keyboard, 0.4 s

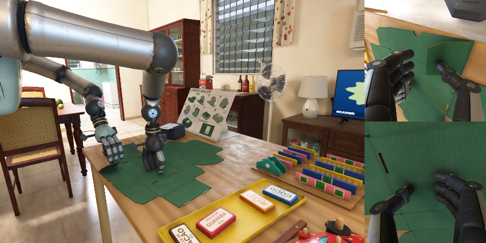R -122 392 780, 1 100 -1, -63 1 77, 36, tips 0 -29 144, 23 25 145, 0 25 145, -23 25 145. L -293 349 790, 37 84 -41, -55 55 63, 40, tips 0 30 145, 23 -28 147, 0 -28 147, -23 -28 147. Base. Camera 411, -1 25 97, 100 4 0

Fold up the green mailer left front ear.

R> z2 L> d9 f17 s9 k4 l3 x1
